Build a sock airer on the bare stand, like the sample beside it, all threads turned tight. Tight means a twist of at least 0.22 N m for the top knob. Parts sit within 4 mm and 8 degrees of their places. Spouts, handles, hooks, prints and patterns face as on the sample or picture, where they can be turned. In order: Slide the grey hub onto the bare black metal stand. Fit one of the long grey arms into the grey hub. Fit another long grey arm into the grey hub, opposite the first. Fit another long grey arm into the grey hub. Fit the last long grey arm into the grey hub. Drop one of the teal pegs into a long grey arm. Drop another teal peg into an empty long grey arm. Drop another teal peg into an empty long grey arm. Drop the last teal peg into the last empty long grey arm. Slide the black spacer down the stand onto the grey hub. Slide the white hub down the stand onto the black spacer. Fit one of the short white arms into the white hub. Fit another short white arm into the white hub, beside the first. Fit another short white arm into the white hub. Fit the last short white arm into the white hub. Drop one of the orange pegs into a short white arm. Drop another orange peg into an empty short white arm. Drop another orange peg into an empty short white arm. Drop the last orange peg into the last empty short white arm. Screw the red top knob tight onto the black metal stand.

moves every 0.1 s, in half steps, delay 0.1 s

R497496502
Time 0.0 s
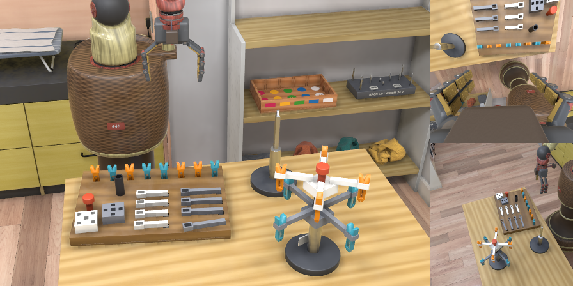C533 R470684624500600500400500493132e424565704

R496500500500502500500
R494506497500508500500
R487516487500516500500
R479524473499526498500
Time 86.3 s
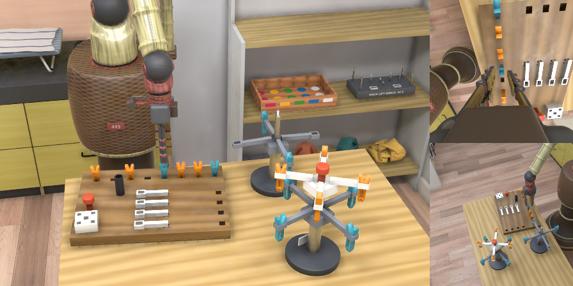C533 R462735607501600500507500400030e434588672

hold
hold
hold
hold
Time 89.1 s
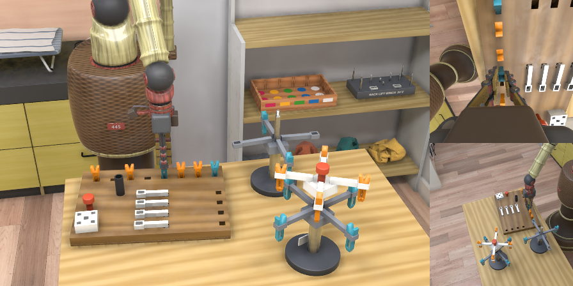C533 R462741607500600500508500400013e435591668

R505430501
R517424501500498500500
R541424499500496500500
R563424497501494497500
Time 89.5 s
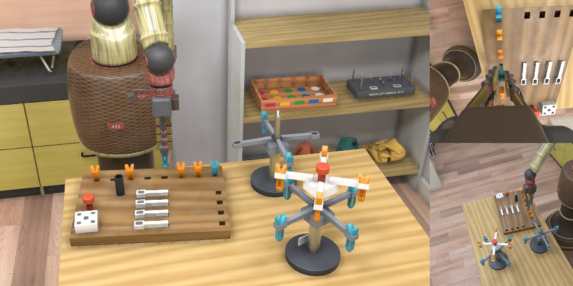C533 R464727607500600500508500400013e433584675

R580428497501494497500
R587434497
R591440497501496497500
R591442497501494497500
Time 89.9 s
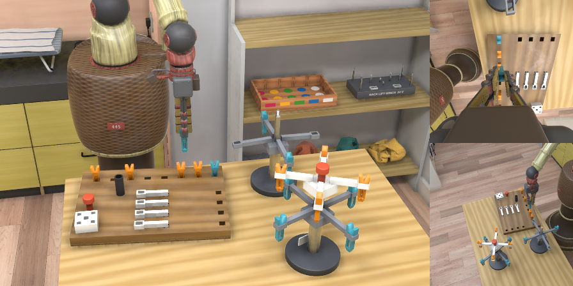C533 R480712606501600500512500401013e438580680

R594448498501494497500
R594454498501494497500
R590468498501494497500
R578480498500494496500
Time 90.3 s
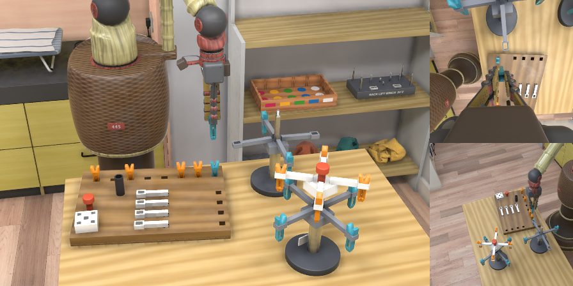C533 R501701606501600501516500401013e446582680

R560492499500494496500
R541498499499494498500
R523506500499496498500
R511510503
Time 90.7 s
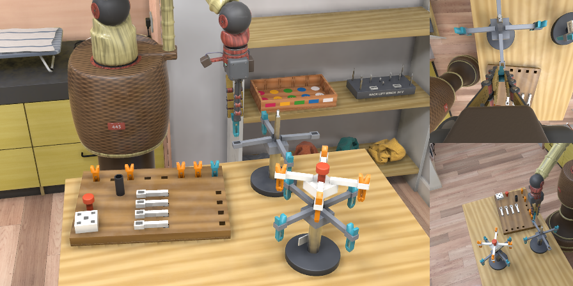C533 R515700605502600501521500402013e452585678

R502508503
R499504503
hold
hold
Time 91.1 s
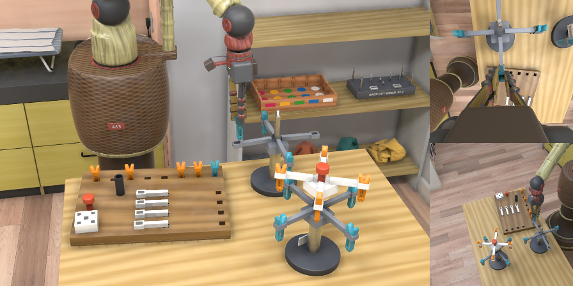C533 R517702605503600501521500402013e454587678

R497498502
hold
hold
hold
hold
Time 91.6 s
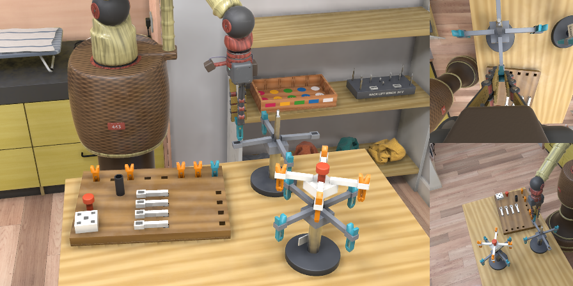C533 R517702605503600501521500402013e454587678

R498494504
hold
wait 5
R491502501500498500500
R487506498
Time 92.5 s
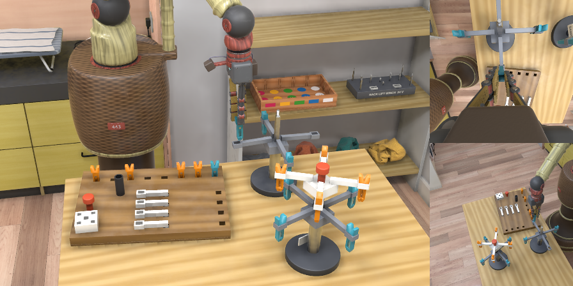C533 R517702605503600501521500402013e454587678

R487506498
R493502500
R495504503
R497508502
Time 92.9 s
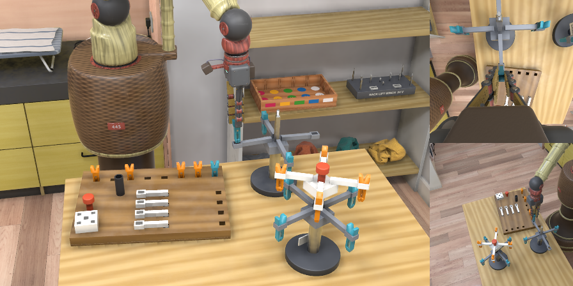C533 R515704604503600501522500403013e453587677

R497510502
R498508501
R499510503
R499508503
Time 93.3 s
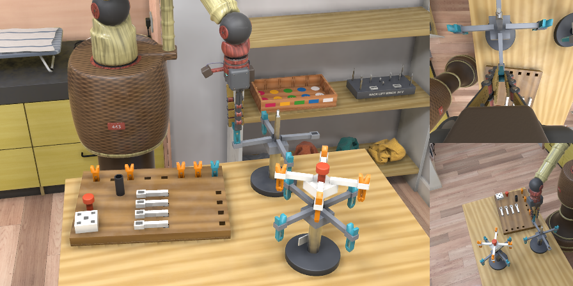C533 R515707605503600501522500403013e454588676

R498504504
hold
R497496502
hold
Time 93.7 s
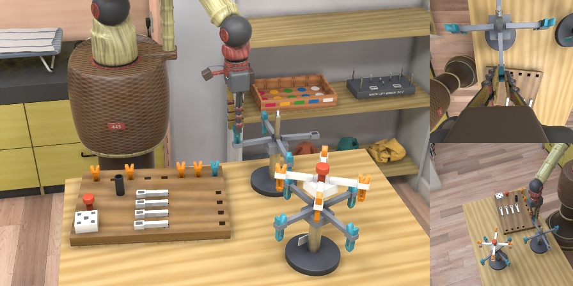C533 R515708605503600501522500403013e454589676

R498498501
R499512503
R499526503
R498534504
R498534504
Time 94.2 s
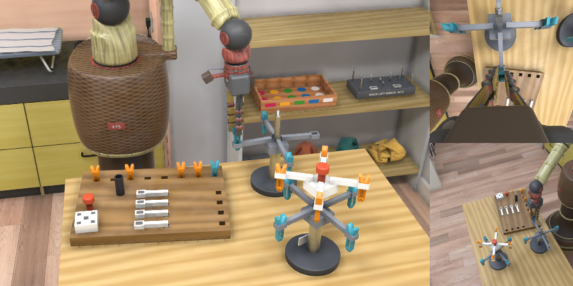C533 R515712605503600501522500403013e455590675

R498528504
R499518503
R499506503
hold
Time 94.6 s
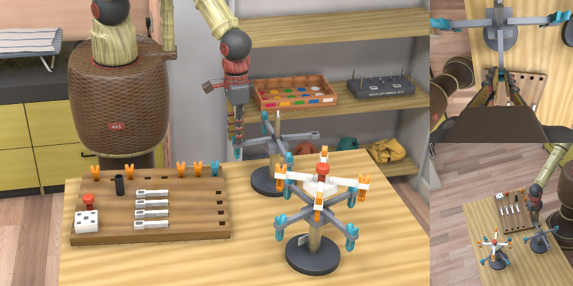C533 R516718605503600501522500403013e457593673

hold
R497496502500498500513
hold
hold
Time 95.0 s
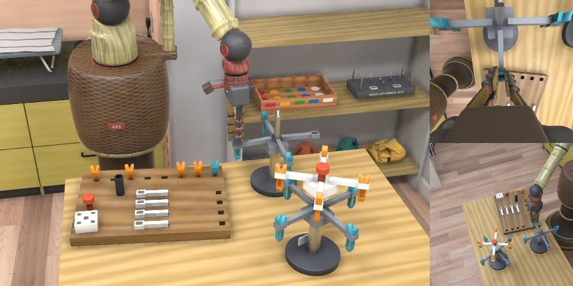C533 R516719605503600501523500403013e457593673

hold
hold
hold
hold
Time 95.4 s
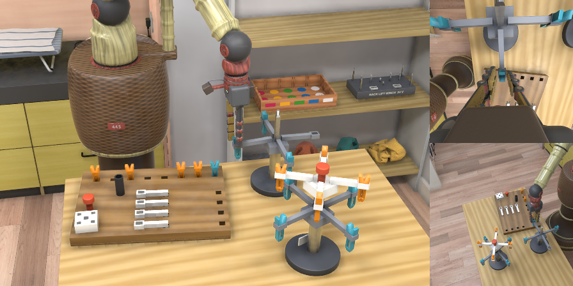C533 R516719605503600501523500403026e457593673

hold
R499484503
R498472501500500500503
R497462502
R493464504499502498500
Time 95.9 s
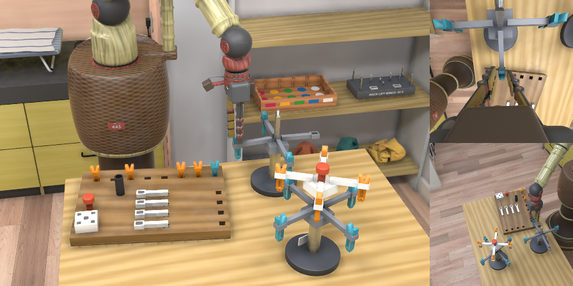C533 R516715605503600501523500403026e456592674

R483470507501504497500
R469482511502506499500
R452498517500510500500
R442514520500514500500
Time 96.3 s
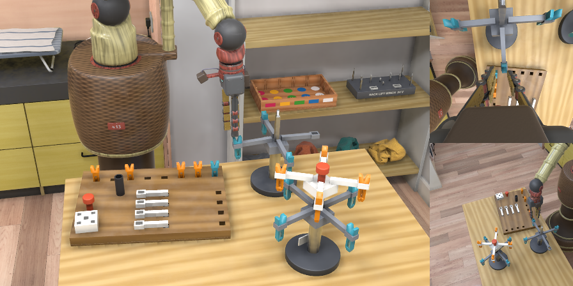C533 R511711606504600501520500402029e453588676

R445532521501514497500
R456548517501512497500
R471558510500510500500
R483564507500506500500
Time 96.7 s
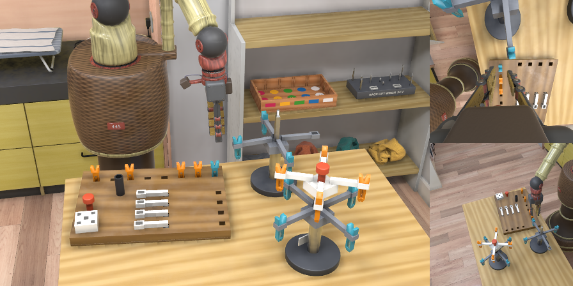C533 R501719609506600501510500400029e448586677

R494564506
R496556505
R497544502
R497530502
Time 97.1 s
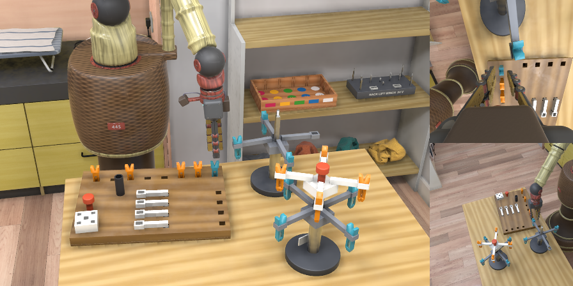C533 R500733610506600501508500400029e451592673

R497516502
hold
hold
hold
hold
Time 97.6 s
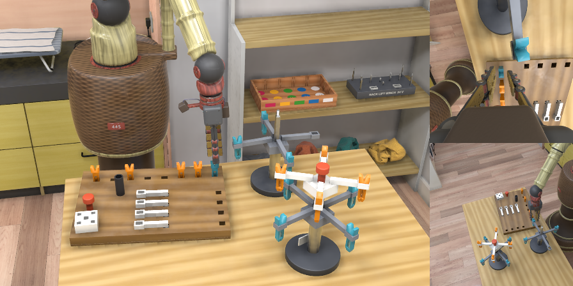C533 R500737610506600501508500400029e452595671

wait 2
R498510504500502500500
R496524505500502500480
R495528503
R498522501
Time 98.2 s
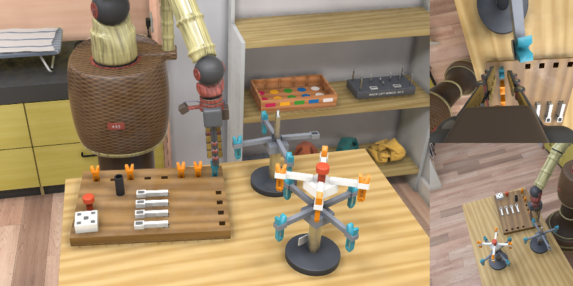C533 R500740610505600501507500400029e453596670

R497512502
R498502504
hold
hold
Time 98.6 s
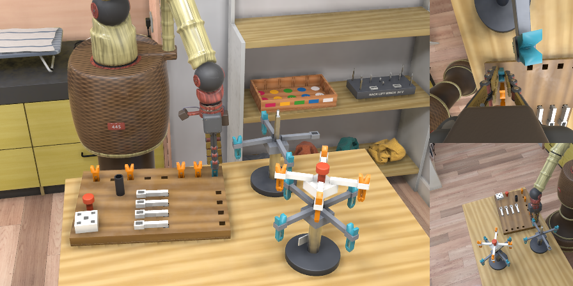C533 R500743610505600501507500400014e453598669

hold
hold
hold
R498482501
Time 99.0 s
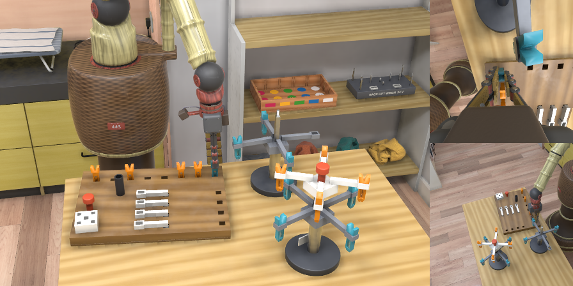C533 R500743610506600501507500400013e453598669

R498466501
R498446501
R497436502
R498420501
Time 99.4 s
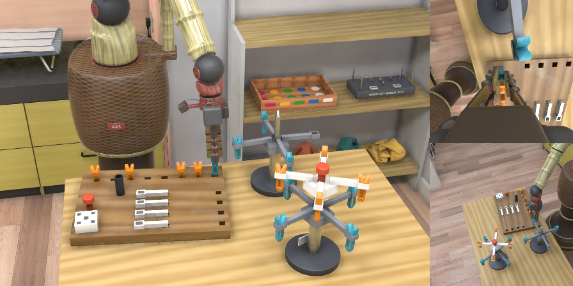C533 R500736610506600500507500400013e452595671

R498412501
R498406501
R499402503501500502500
R507400500
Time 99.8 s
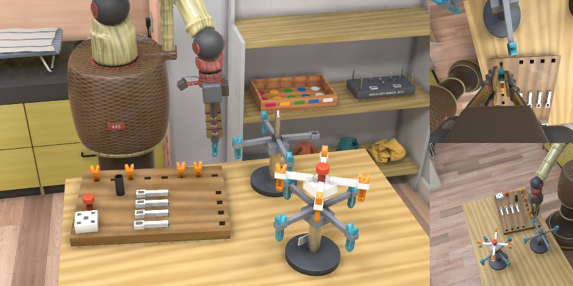C533 R499717610506600500507500400013e447586678

R519400500
R540404504501498502500
R560408507501496502500
R574418507
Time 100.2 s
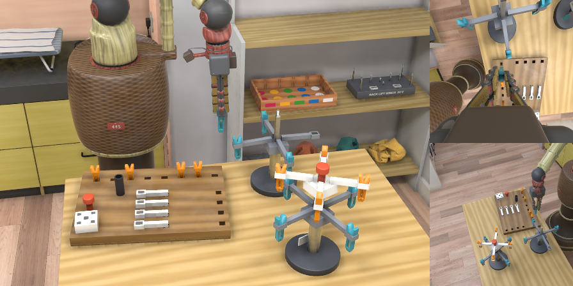C533 R506697611505600501508500400013e445580684

R584426508500498500500
R588434508500496500500
R591438509
R597450510499498498500
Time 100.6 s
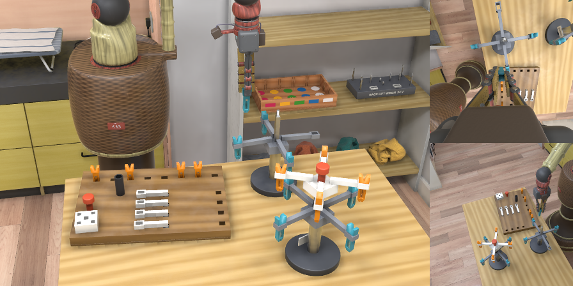C533 R524681612503600501511500401013e452580685

R599462511499496498500
R604480511500496500500
R606498510500496500500
R603520509
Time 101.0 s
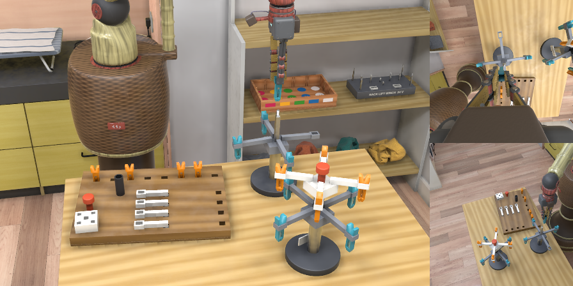C533 R547675614502600501513501401013e464587683

R599534511499496498500
R589546510499496498500
R578552510499496498500
R560558507499496498500
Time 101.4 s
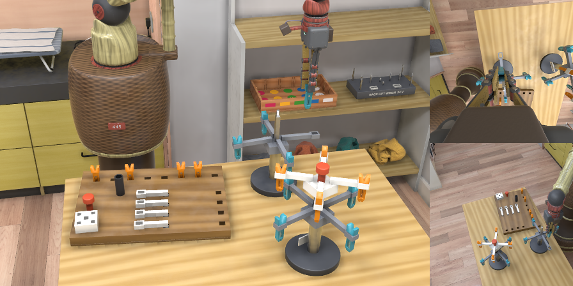C533 R568683616501600501516501401013e480603679

R541560506
R522556506499498498500
R509550504
R501538502
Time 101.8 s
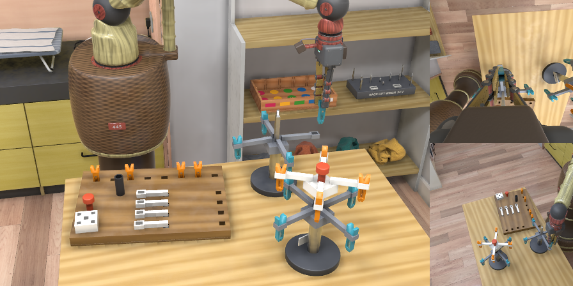C533 R577696617501600501518500402013e488615677

R497528502
R497512502
hold
hold
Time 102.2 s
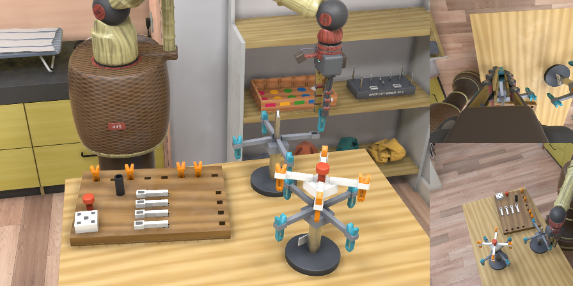C533 R577702617502600501518500402013e489617676

hold
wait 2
R485502506500496500500
R476506510500492500500
R477504509500492500500
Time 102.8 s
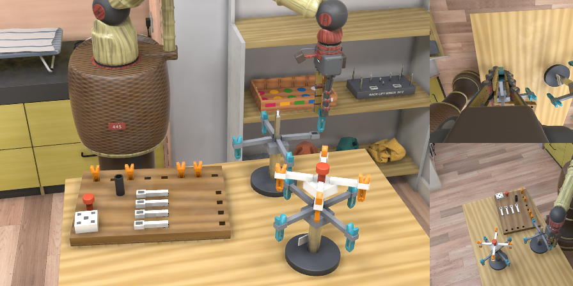C533 R576702617502600501519500402013e489617677

R485500506
R491506505
R495508503
R497510502
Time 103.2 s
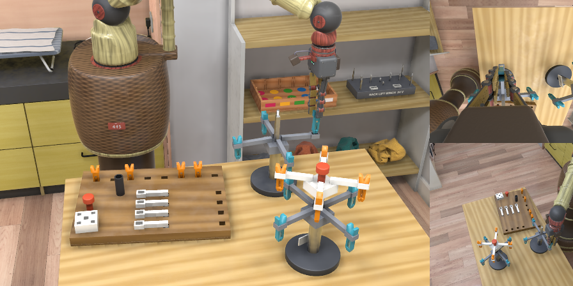C533 R573704618502600501522500403013e487614677

R497508502
R495508503
R495508503
hold
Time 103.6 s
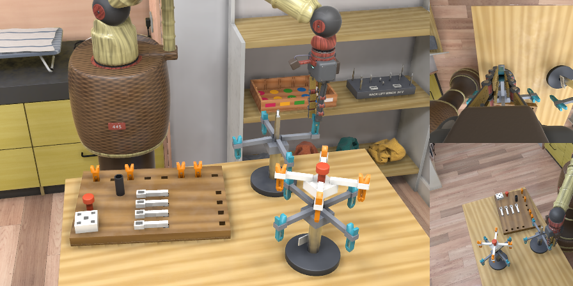C533 R573707618501600501522501403013e487615677

hold
hold
R498510504
R497526502
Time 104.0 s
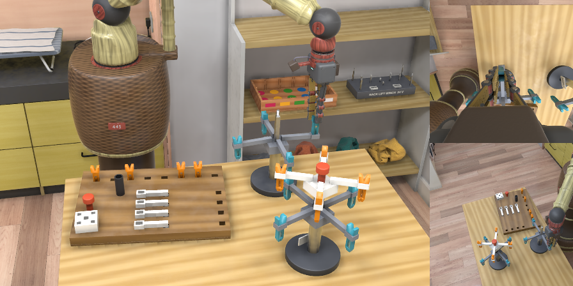C533 R573708618502600501522500403013e487615677

R495538503
R495536503
R495528503
R497516502
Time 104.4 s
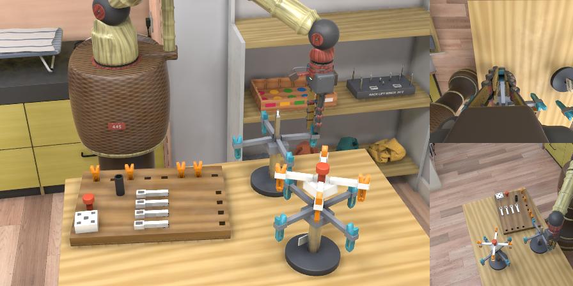C533 R573717618501600501522501403013e488618676

R497504502
hold
hold
R497496502500498500513
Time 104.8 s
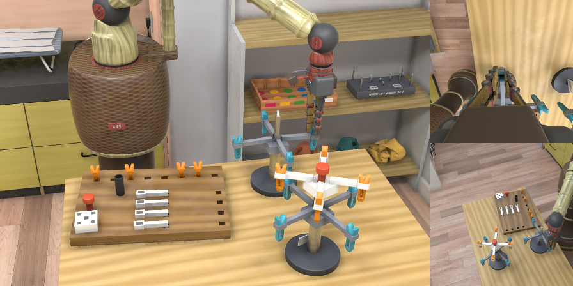C533 R573718618502600501522500403013e488618676

hold
hold
hold
hold
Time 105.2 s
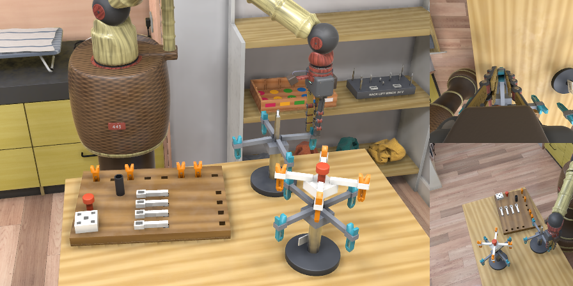C533 R573718618502600501523501403023e489619676

hold
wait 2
R497484502
R497470502
R497452502
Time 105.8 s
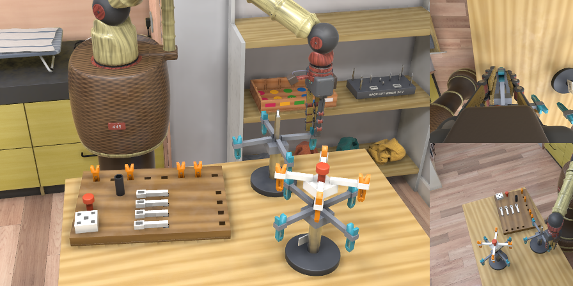C533 R573718618501600501523501403026e488618676

R493440504
R481432500498502501500
R465430495
R438434490500504500500
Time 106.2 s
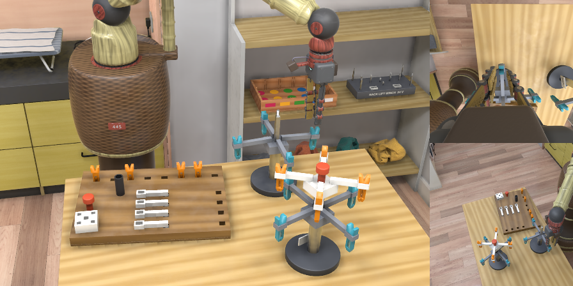C533 R571706618501600500523500403026e486613677

R415436485
R399446483500504500500
R394458481
R393476480501502502500
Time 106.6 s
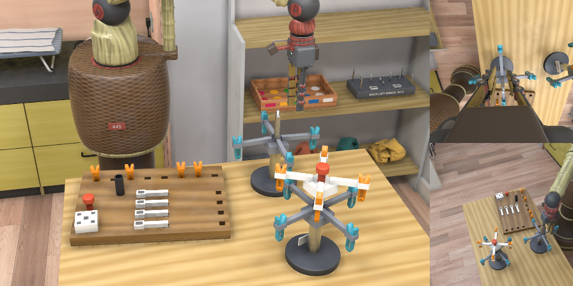C533 R555694614502600500520499402026e474598679

R393490480501504502514
R392504478
R390512479499504503500
R388518480
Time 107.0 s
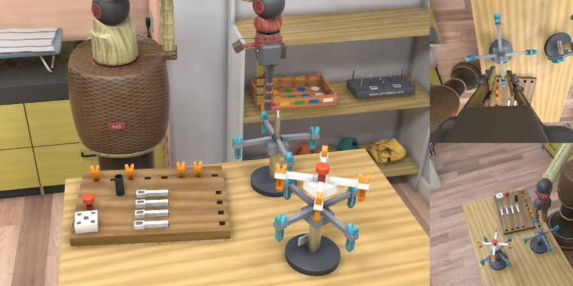C533 R532692609502600500518500402026e460588680

R389522482501502502500
R392526482501504502500
R394530481
R394532481499504503500
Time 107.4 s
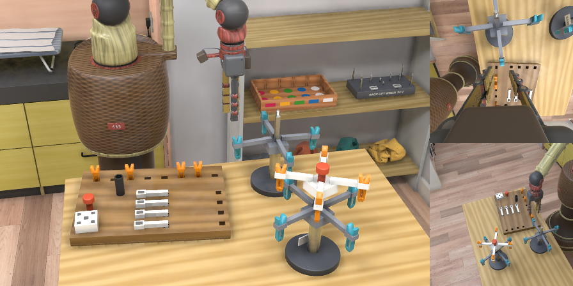C533 R509697604502600500515500401041e449584679

R394534481
R394536481
R396536480498504501500
R396536480
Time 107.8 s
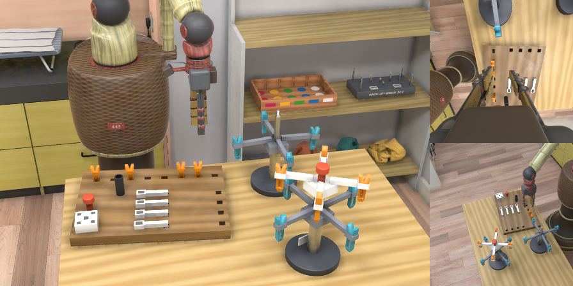C533 R487706599501600500514500401040e440583677

R396536480501504502500
R396536480
R396538480499504503500
R397538482
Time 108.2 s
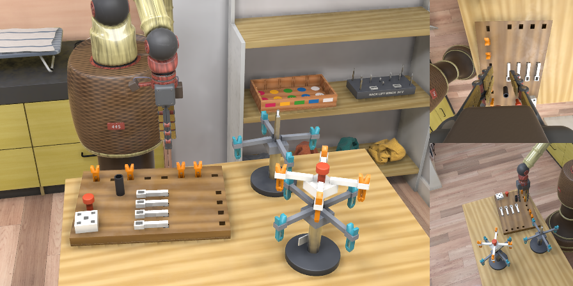C533 R464714594501600501511501401040e432584673

R398536481498502501500
R405536484498504501500
R415534485
R433534489499504503500
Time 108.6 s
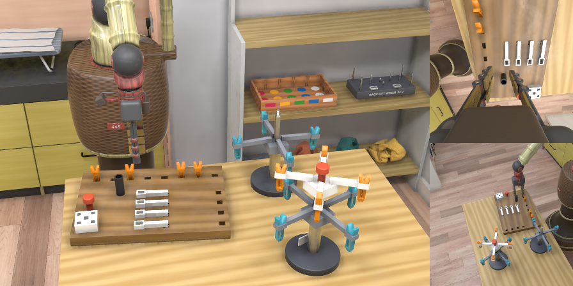C533 R443723589501600500508500400040e423587668

R451532492
R470528497498502501500
R484524500498502501500
R493516504
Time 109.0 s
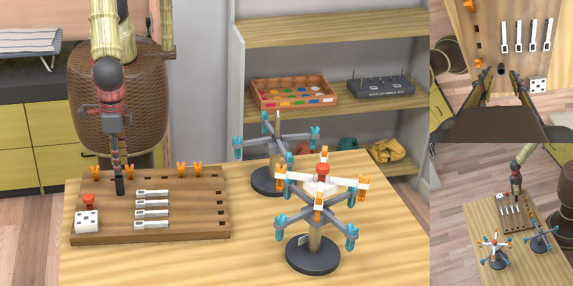C533 R432731586500600500506500400040e419590663

R498510501
hold
hold
hold
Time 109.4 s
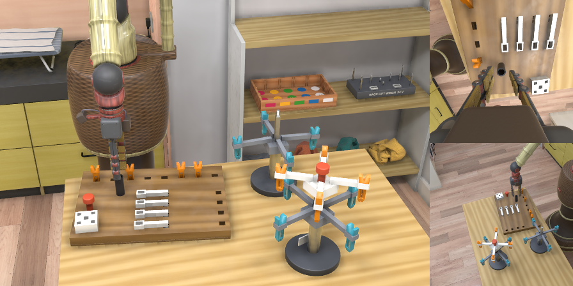C533 R431734587500600500506500400040e419592662

hold
hold
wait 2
R499514503
R502532503500500500479
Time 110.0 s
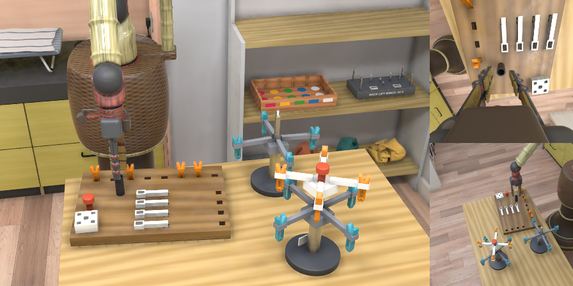C533 R431734586500600500506500400040e419592662

R500538504
R499530503
R498516504
hold
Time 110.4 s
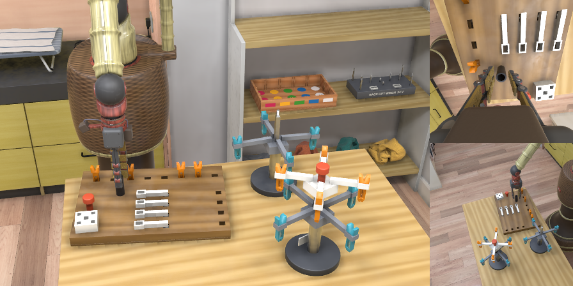C533 R432742587500600500506500400033e420596658

hold
R498496501
hold
hold
